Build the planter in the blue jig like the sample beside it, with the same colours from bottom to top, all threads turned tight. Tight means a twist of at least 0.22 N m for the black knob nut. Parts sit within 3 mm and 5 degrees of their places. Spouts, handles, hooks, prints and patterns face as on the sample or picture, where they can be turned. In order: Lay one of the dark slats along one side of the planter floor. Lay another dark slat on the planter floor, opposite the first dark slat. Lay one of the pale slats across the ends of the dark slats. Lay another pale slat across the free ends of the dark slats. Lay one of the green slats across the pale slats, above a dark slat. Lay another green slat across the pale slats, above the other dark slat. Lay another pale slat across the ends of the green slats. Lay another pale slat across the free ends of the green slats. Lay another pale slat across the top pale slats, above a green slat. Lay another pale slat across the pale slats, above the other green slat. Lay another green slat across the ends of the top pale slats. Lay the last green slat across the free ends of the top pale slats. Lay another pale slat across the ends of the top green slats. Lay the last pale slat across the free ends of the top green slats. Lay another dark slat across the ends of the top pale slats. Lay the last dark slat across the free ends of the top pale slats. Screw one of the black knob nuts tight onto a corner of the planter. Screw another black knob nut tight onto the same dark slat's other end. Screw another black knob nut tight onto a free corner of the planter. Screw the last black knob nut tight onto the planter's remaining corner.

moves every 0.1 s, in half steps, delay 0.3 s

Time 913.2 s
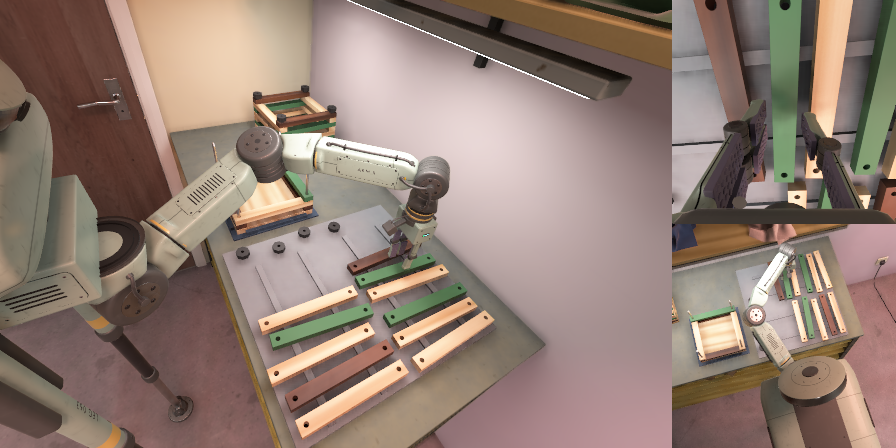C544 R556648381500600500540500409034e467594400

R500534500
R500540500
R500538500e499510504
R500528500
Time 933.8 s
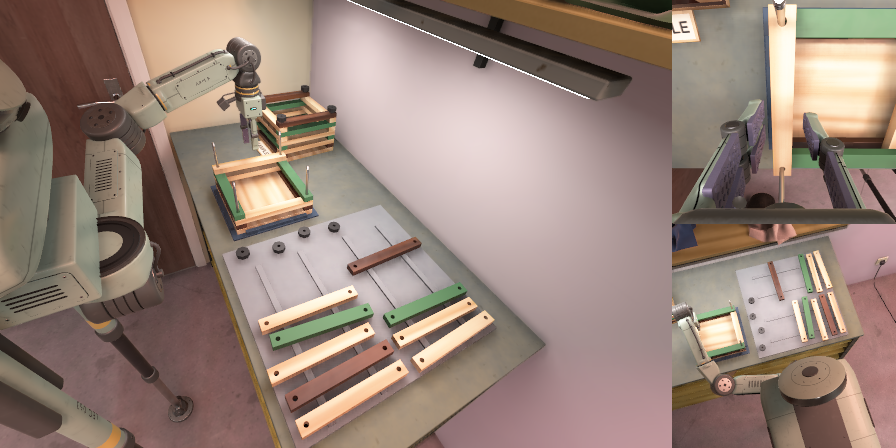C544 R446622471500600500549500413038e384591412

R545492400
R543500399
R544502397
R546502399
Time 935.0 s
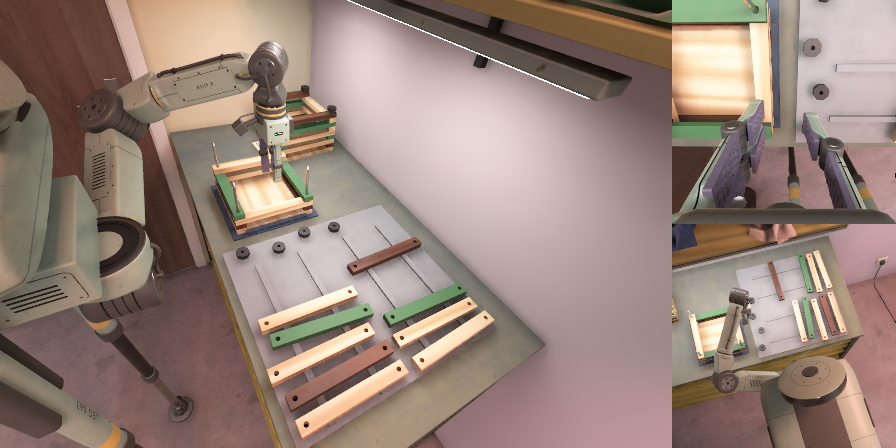C544 R473613410500600501548501412038e390586412

R544536405e551484503
R543542406e567508516
R543546406e574514516
R542546408e582518514
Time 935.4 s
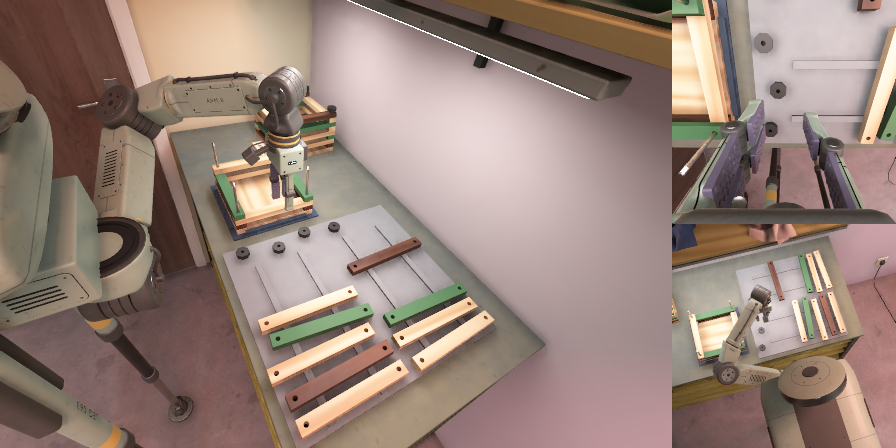C544 R482618389500600501548501412038e400582412

R541544407e589520511
R541546407498502499500e599526506
R542546408e604526500
R542546408
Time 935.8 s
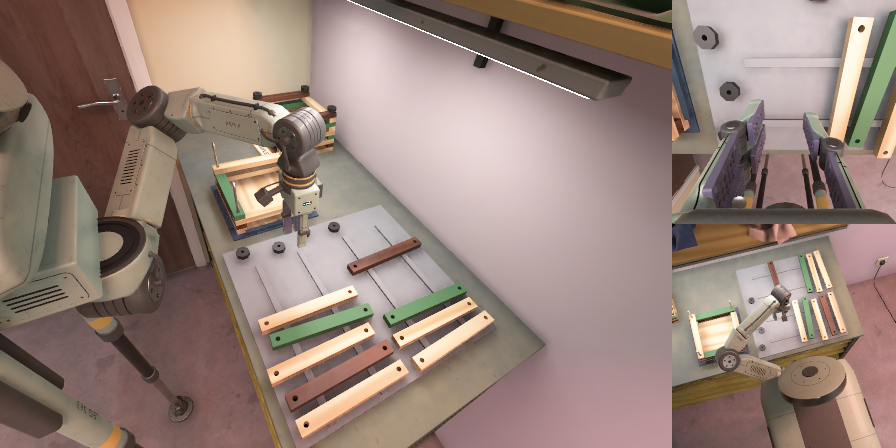C544 R491628369500600501548501412038e418585415

R541544410e600516480
R539544409e605528476
R541544410
R536540421
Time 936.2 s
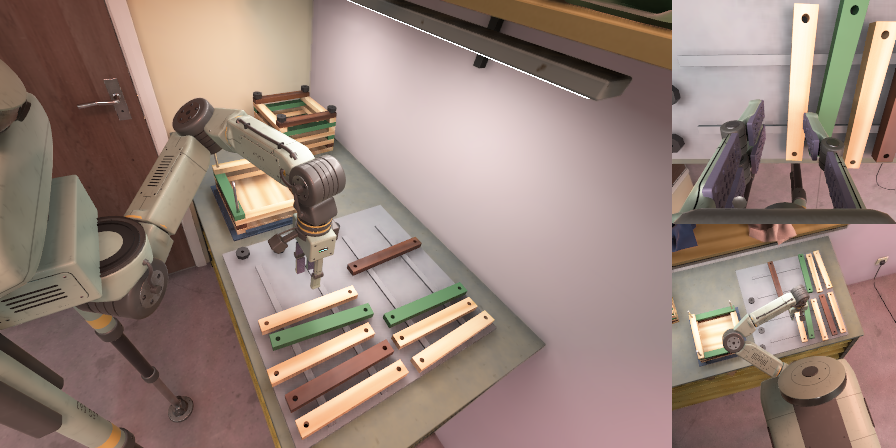C544 R500637349499600501547501412038e440588413

R530532433e572524468
R523524451e558534478
R516516470e539528485
R507508486e516506491
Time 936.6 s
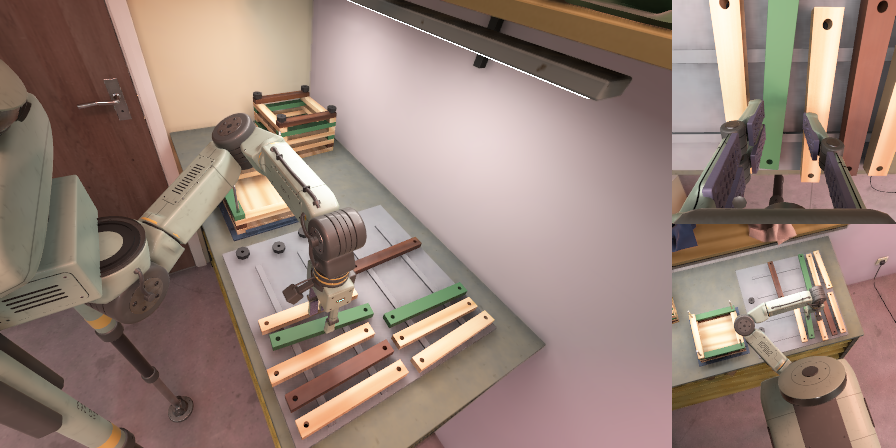C544 R508646331499600501547501412038e460592405

R502502494e504500498
hold
hold
hold
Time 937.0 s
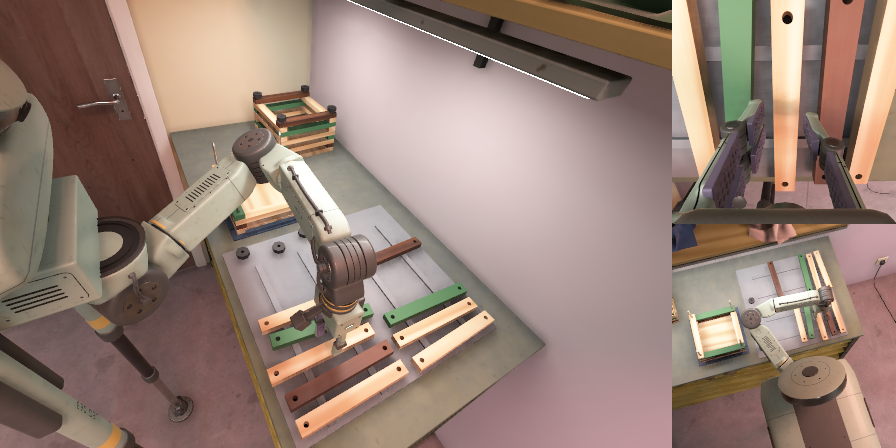C544 R510650325500600500547500412038e465596403

R500506500
R500512500
R500524500
R500534500
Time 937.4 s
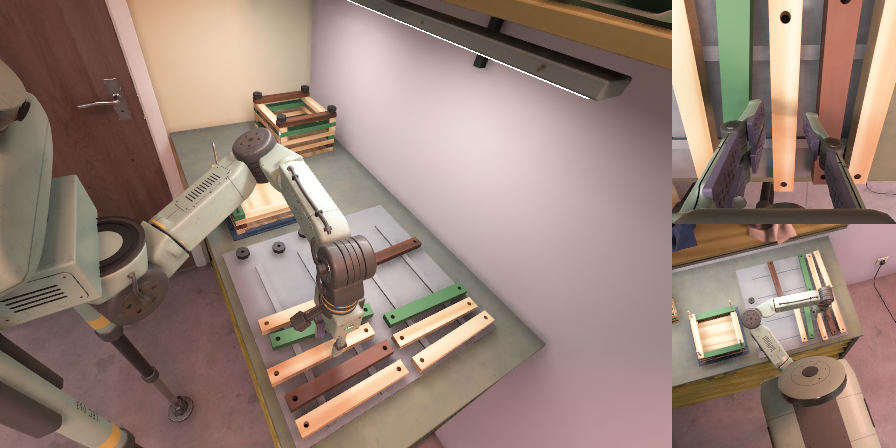C544 R510650325500600500547500412038e465596403

R500540500
R500536500
R500528500
R500516500
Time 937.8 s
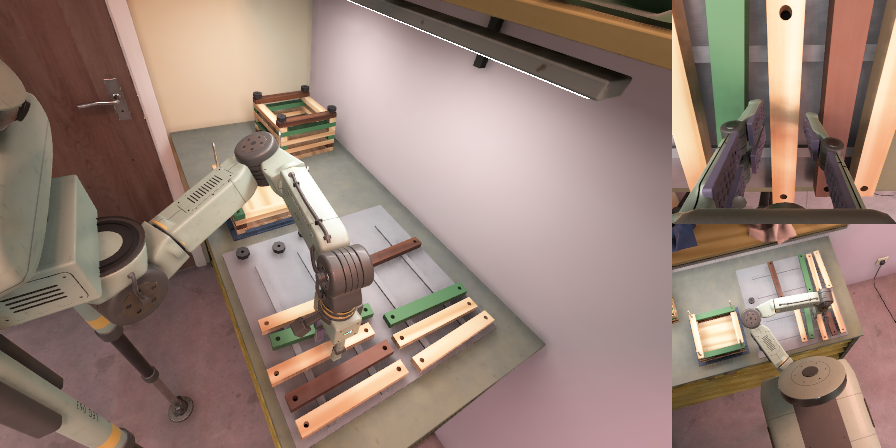C544 R510657325500600500547500412038e466599404

R500508500
hold
hold
R500500500500500500482
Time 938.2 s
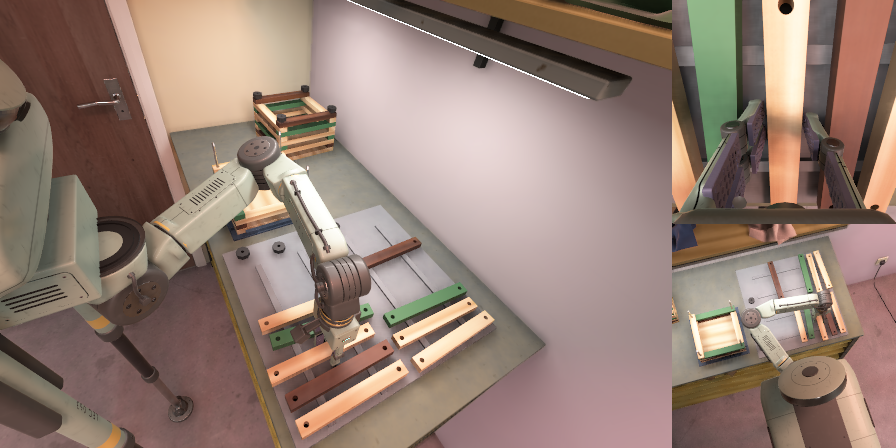C544 R510661325500600500547500412038e467601404

hold
hold
R500502500
hold
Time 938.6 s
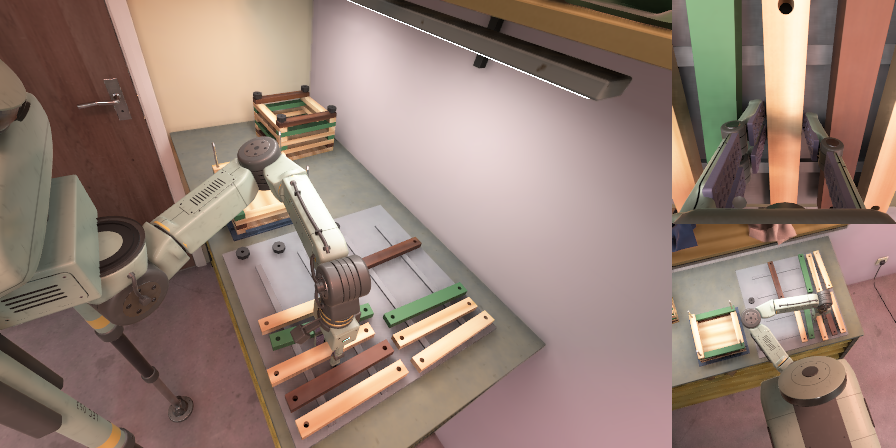C544 R510661325500600500547500412032e467601404

hold
hold
hold
R500492500
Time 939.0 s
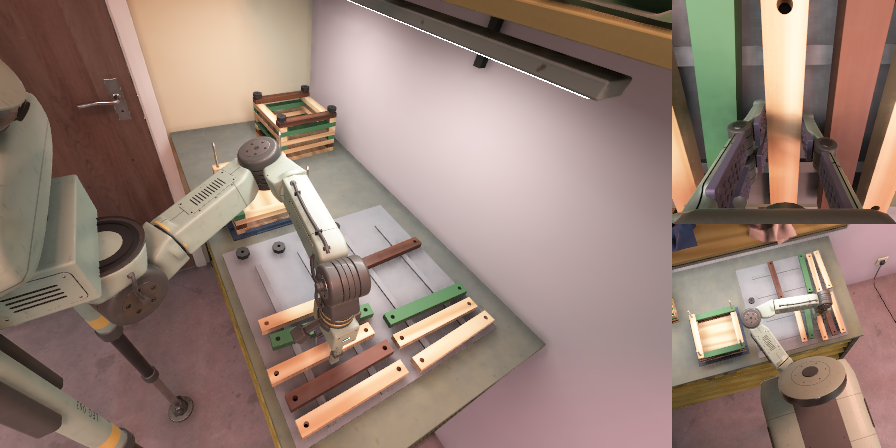C544 R510661325500600500547500412029e467601404

R500478500
R499456502e492476497
R496440509e483468501
R486434539
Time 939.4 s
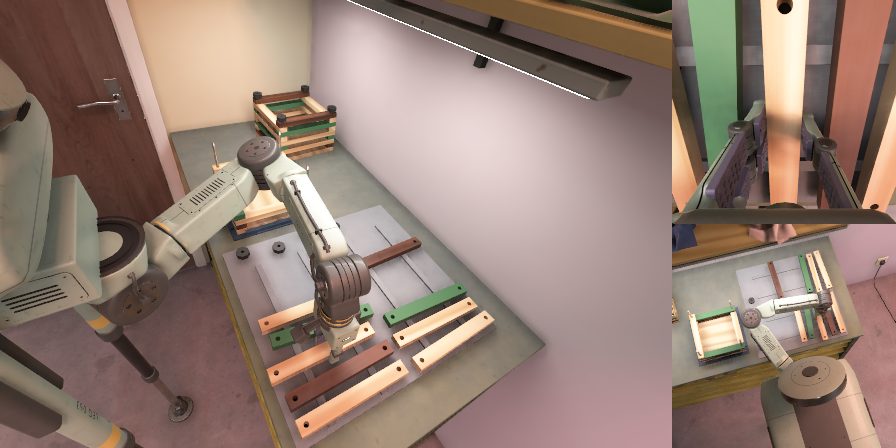C544 R510659325500600500547500412029e466601404

R474440567
R467448586
R463454595
R462458597e411504539
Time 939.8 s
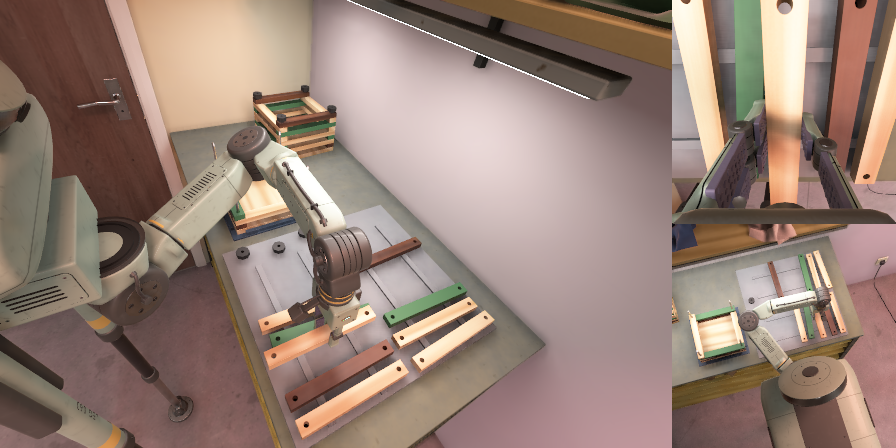C544 R508646332500600500547500412029e458596408

R462456597e406498533
R463456595e399478522
R463456598502498501500e399476514
R463458595e411490510
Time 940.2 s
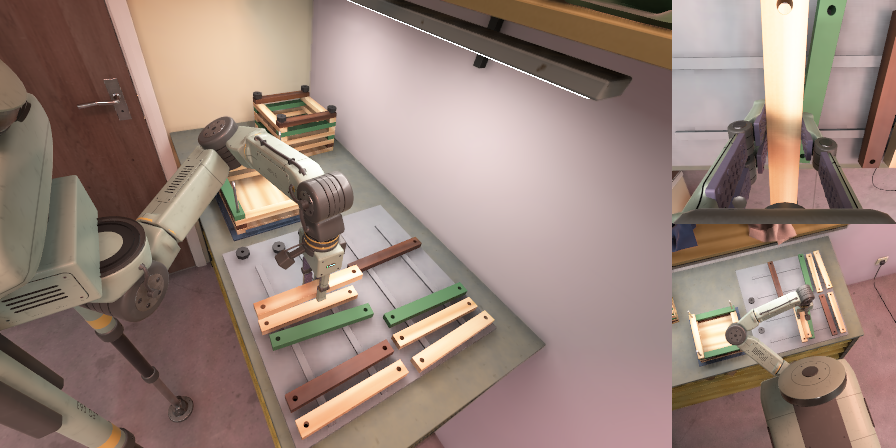C544 R500636353500600499547499412029e439597416

R462458597e408482501
R463456598e416482497
R463454598e420476490
R463460595e427478487
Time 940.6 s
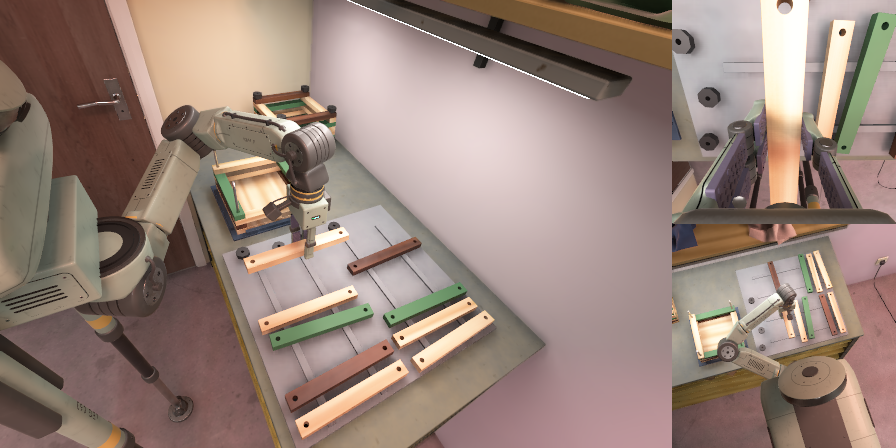C544 R492627373500600500548500412029e418593419

R463464598e437490489
R462474600e443492488
R460482603e443488484
R460490603502498501500e452500489
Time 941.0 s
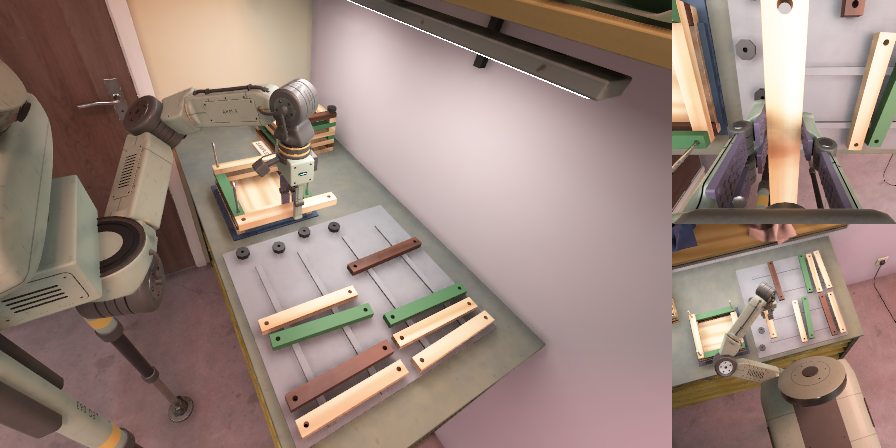C544 R483618394500600500548500412029e402590417

R462500600e459500489
R468508587e464490486
R473508569e475496491
R483506547e487506498
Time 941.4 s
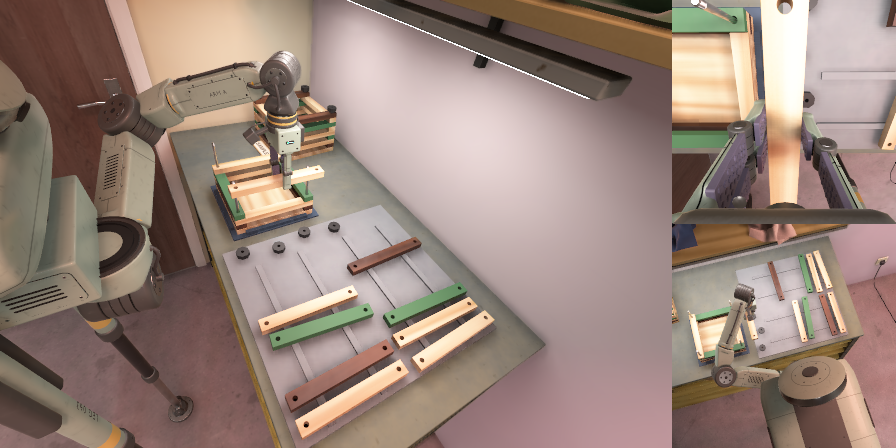C544 R475615416500600499548500412029e392589414

R490504529e494506501
R496502514e497502501
Re498500499
hold
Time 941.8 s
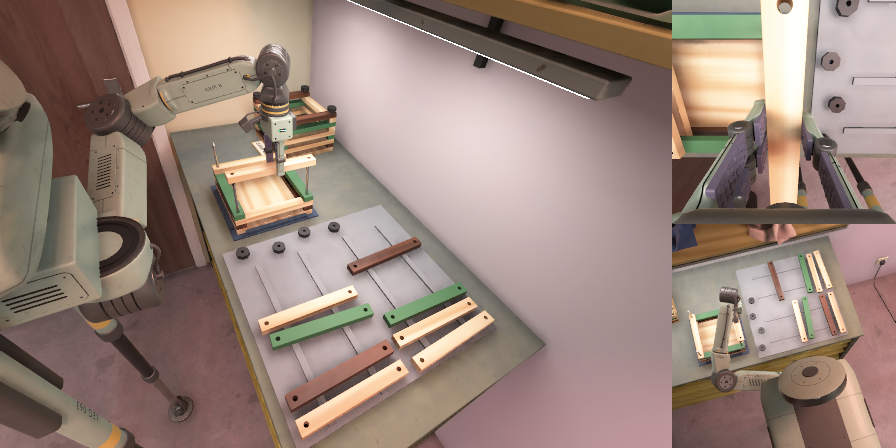C544 R471617428500600500548500412029e388589413

hold
R501506498
R501514498
R500522500
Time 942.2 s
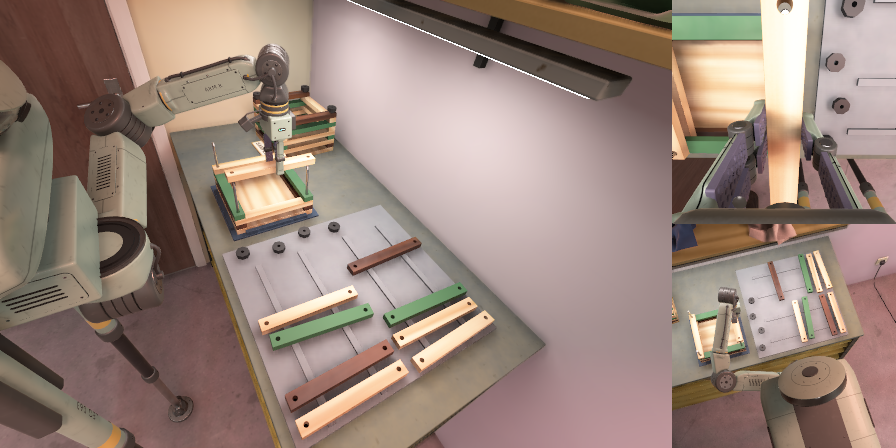C544 R471617428500600500548500412029e388589413

R500526500
R500540500
R500554500e487524506
R500570500e484532506
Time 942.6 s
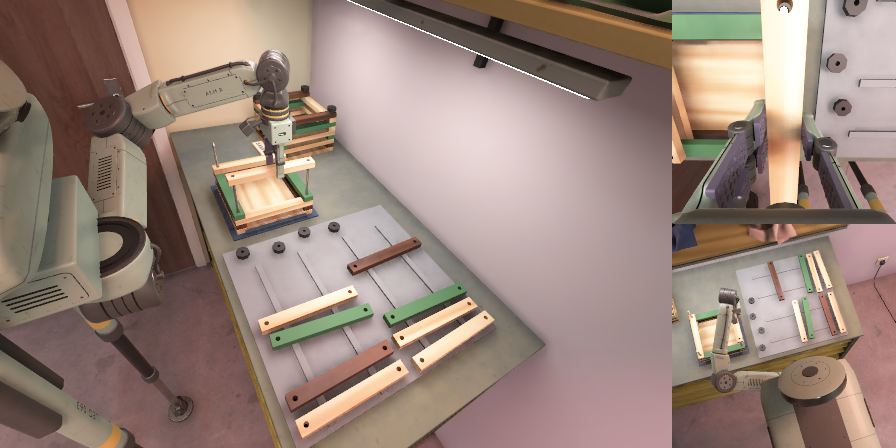C544 R471621428500600500548500412029e387591414

R500580500e487538508
R500572500e488534507
R500558500
R498540499
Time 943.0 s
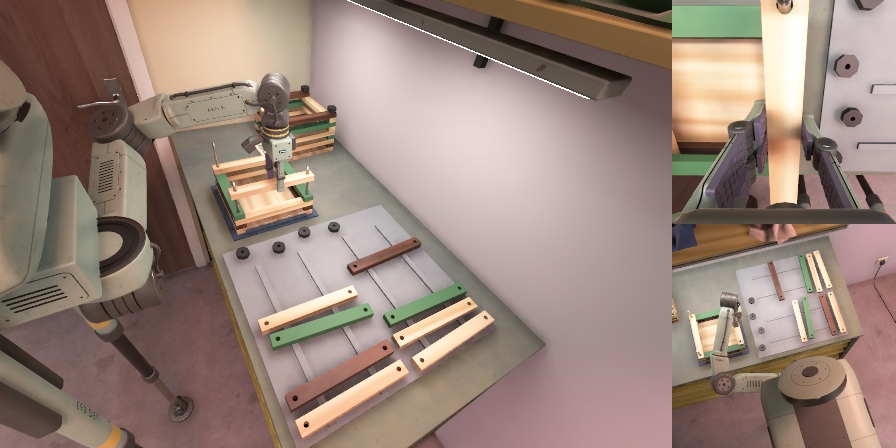C544 R471636428500600500548501412029e384598415

R498524499
R500510500
hold
hold
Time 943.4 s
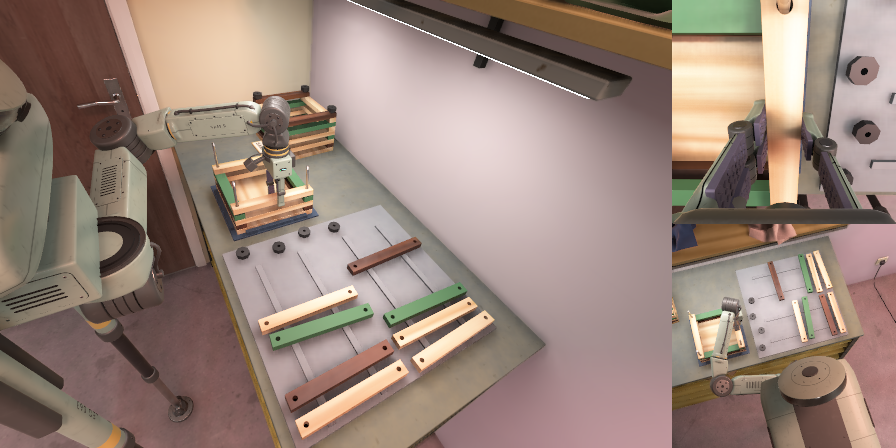C544 R470645428500600500548501412029e383603416

R500502500500500500510
R500502500500500500509
hold
hold
R500494500
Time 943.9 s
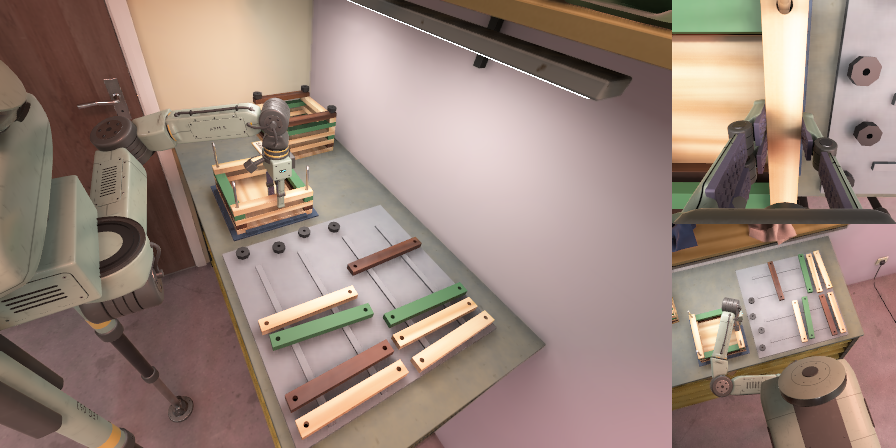C544 R470646428500600500548500412033e383604416

R502484501
R502466501
R500446500e504470493
R501424498e511458491
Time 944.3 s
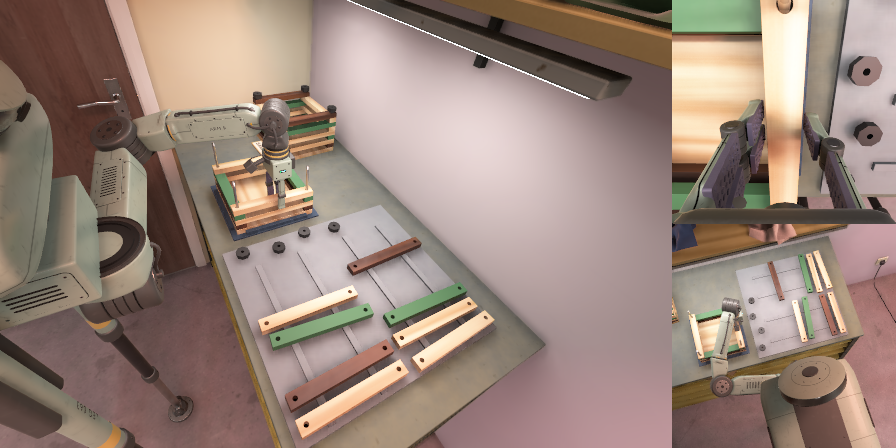C544 R470645428500600500548500412038e383603416

R502406497e518452491
R515402488e530448491
R535406473e546446492
R557428454e561452495
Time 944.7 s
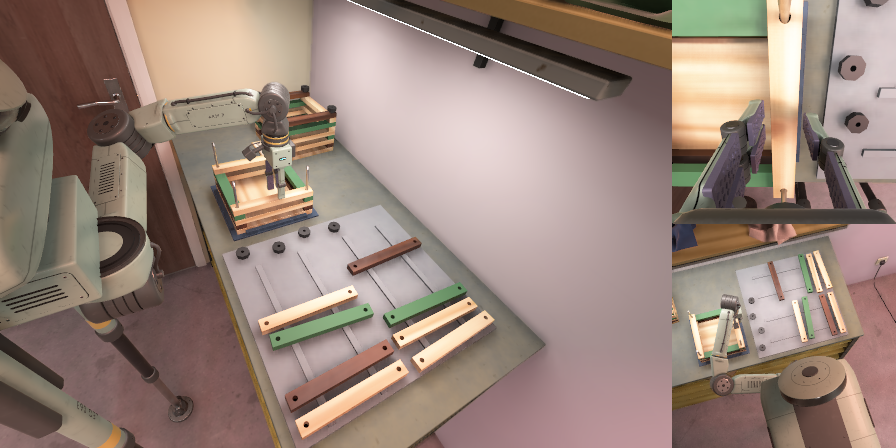C544 R471631428500600500548500412038e386595414

R574460439e570462499
R583488433e574472501
R589504432e577478501
R587514431e578484499
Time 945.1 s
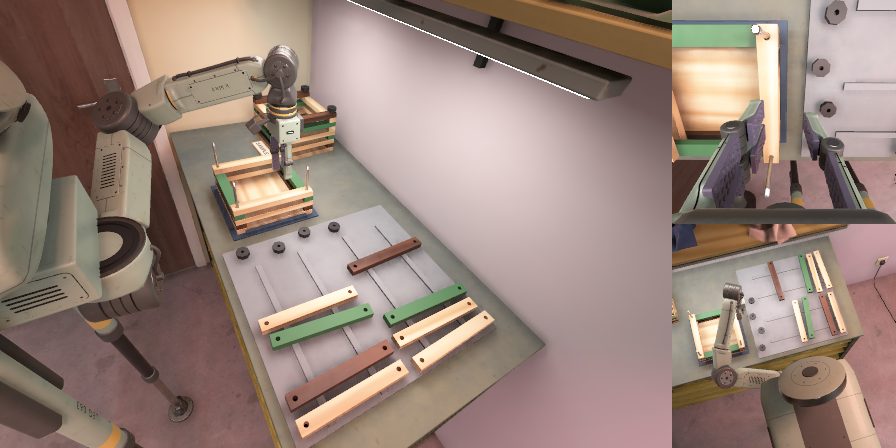C544 R480614421500600500548500412038e398585413

R587520431498502499500e579490497
R586526432e580496496
R585532434e585516502
R582536435e592532503
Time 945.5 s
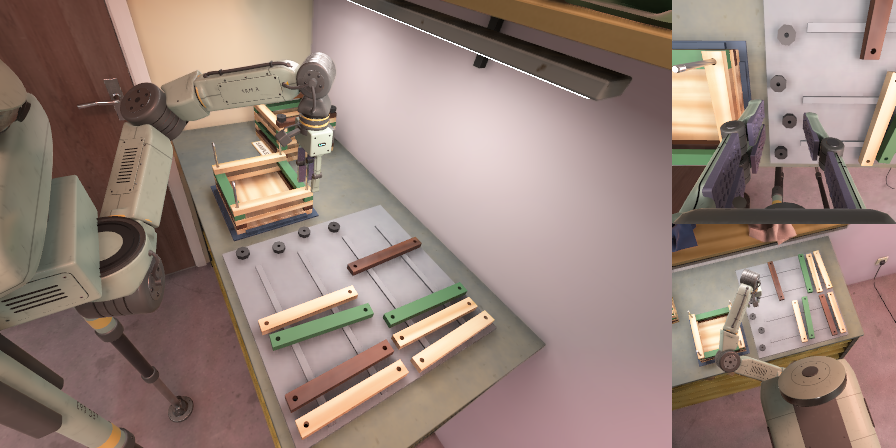C544 R498615405499600500548501412038e415581413

R583538433
R583538433
R582536435
R582538435501502498500e585508470
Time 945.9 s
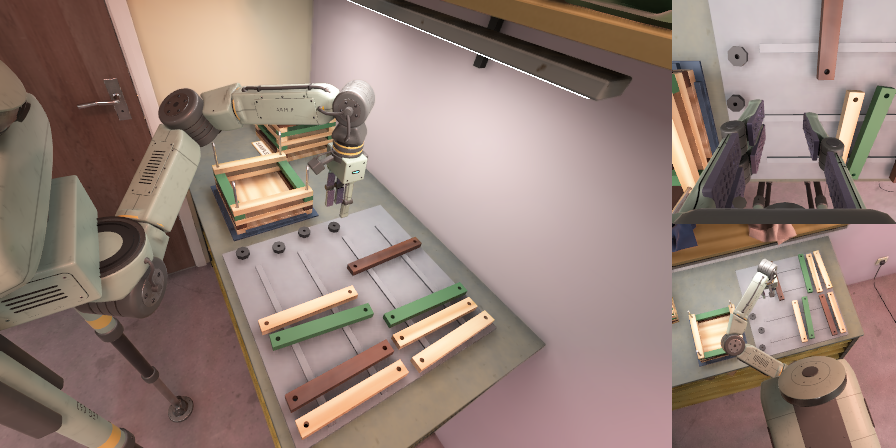C544 R517622391499600500548500412038e435585412

R585538434e584508465
R582536435e582514461
R582538435e582520456
R584538436e582520449
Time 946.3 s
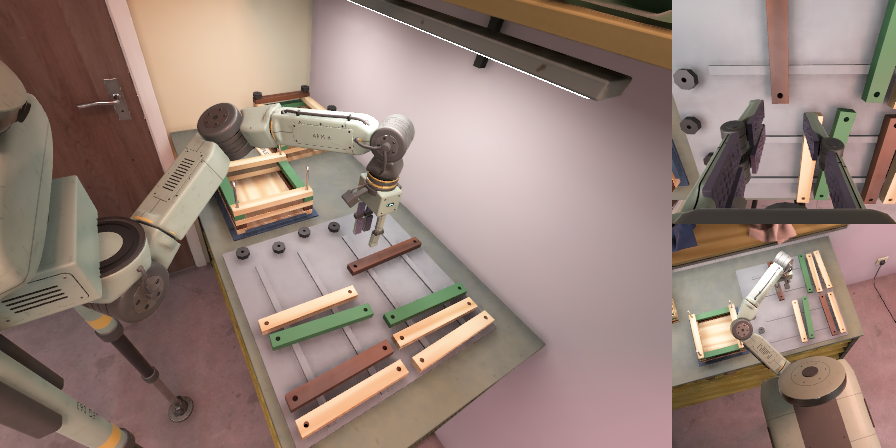C544 R535630377499600500547501412038e454587406

R584538436e581522443
R581536436e574524439
R581536436499502497500e570526434
R576534440e567528432
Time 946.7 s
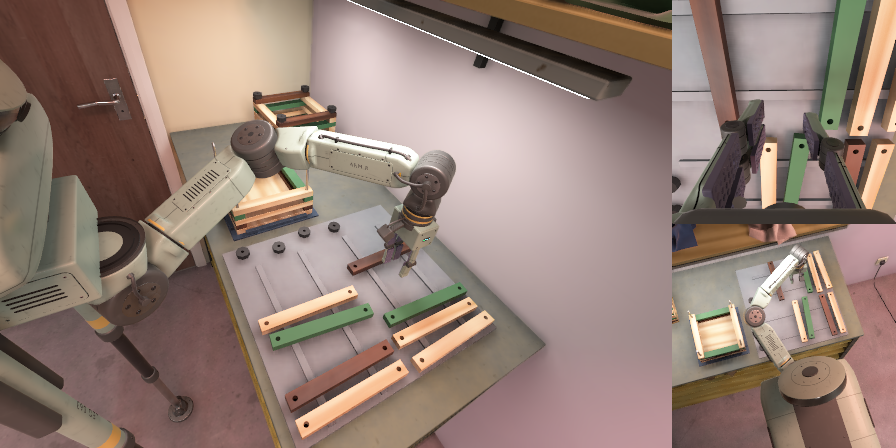C544 R553638362499600500547501412038e473591394

R565530450e554524437
R548522465
R531512479
R516506491
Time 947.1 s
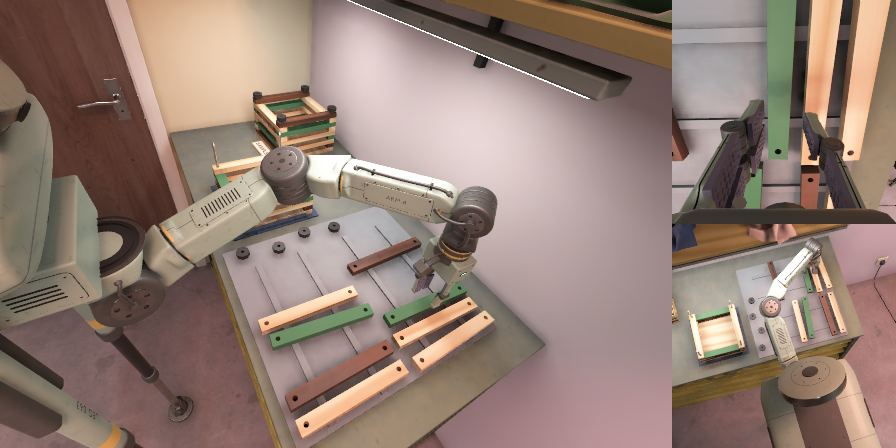C544 R569645349499600500546500411038e487597380

R507502497
hold
hold
R502504501
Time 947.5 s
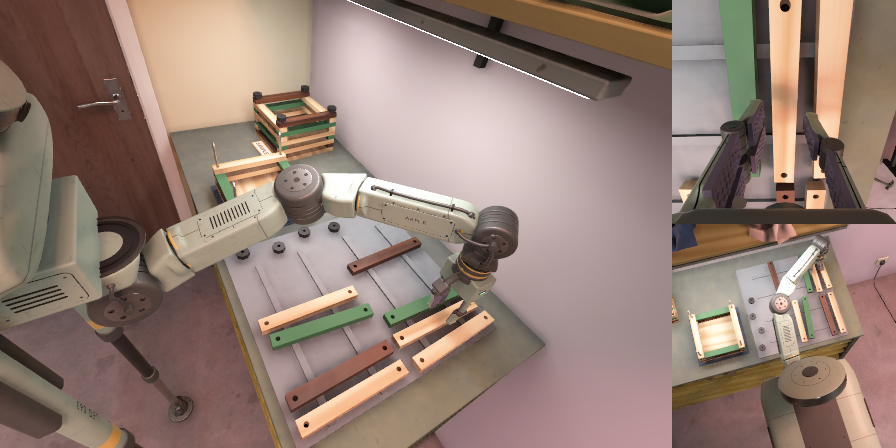C544 R575648344500600500546500411038e491599375

R502512501
R500524500
R498536499
R500540500
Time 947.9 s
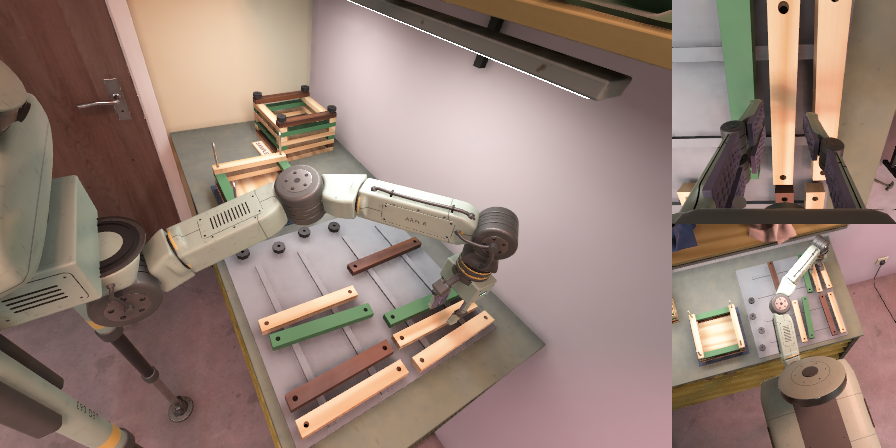C544 R575649344500600500546500411038e491600375

R500536500
R500528500
R500518500500500500482e499502502
R500508500
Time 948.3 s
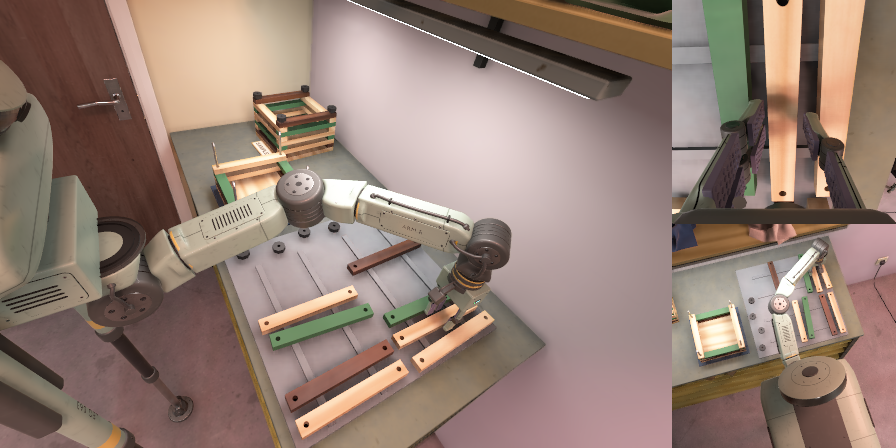C544 R575657344500600500546500411038e491603377

R500502500
hold
hold
R500492500
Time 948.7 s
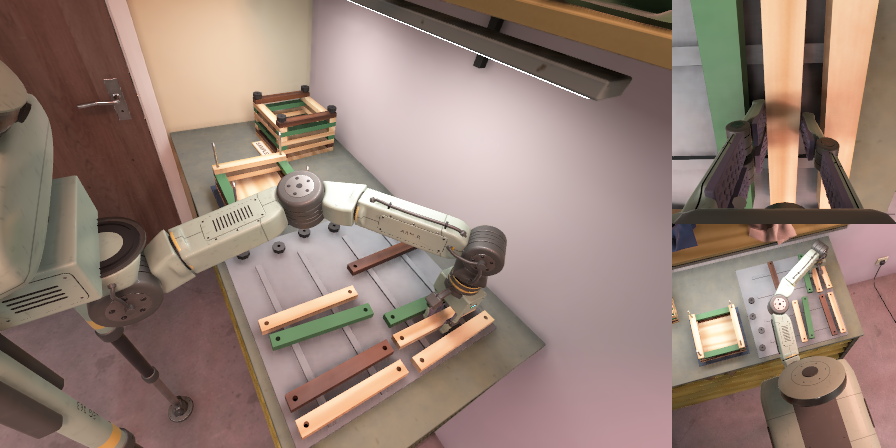C544 R575659344500600500546500411030e491604377

R500480500
R499458502
R494442506500502500500
R478436526500510500500
